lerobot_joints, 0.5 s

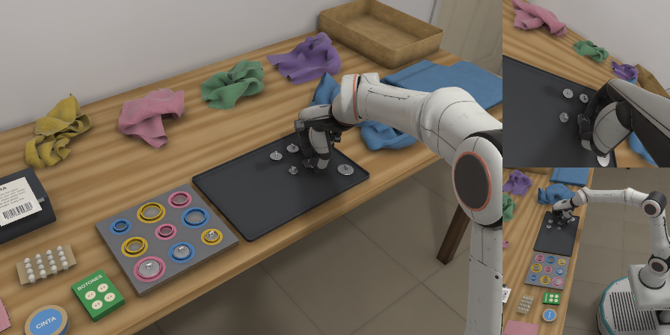R joints 37 19 97 -2 32 -17, 612 -378 788, -1 1 -100, 84 -54 -1, 2, tips 25 50 155, 25 84 157, 9 62 105, -14 57 93, -30 56 84. Torso joints 284. Camera 138 383 1529, 50 -57 -65, -74 -67 2
{"j1.pos": 37.2, "j2.pos": 19.1, "j3.pos": 96.7, "j4.pos": -2.5, "j5.pos": 32.5, "j6.pos": -16.7, "grip.pos": 1, "thumb_x.pos": 24.6, "thumb_y.pos": 49.5, "thumb_z.pos": 154.9, "index_x.pos": 25.3, "index_y.pos": 84.1, "index_z.pos": 156.6, "middle_x.pos": 9.2, "middle_y.pos": 61.5, "middle_z.pos": 105.1, "ring_x.pos": -14.2, "ring_y.pos": 57.3, "ring_z.pos": 93.5, "little_x.pos": -30.4, "little_y.pos": 55.7, "little_z.pos": 84.5, "t1.pos": 283.7}

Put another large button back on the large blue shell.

{"j1.pos": 37.2, "j2.pos": 19.1, "j3.pos": 96.8, "j4.pos": -2.5, "j5.pos": 32.4, "j6.pos": -16.6, "grip.pos": 0, "thumb_x.pos": 24.6, "thumb_y.pos": 53.8, "thumb_z.pos": 155.0, "index_x.pos": 26.1, "index_y.pos": 76.5, "index_z.pos": 156.8, "middle_x.pos": 9.1, "middle_y.pos": 62.1, "middle_z.pos": 104.9, "ring_x.pos": -14.4, "ring_y.pos": 58.0, "ring_z.pos": 92.8, "little_x.pos": -30.0, "little_y.pos": 55.7, "little_z.pos": 84.5, "t1.pos": 283.7}
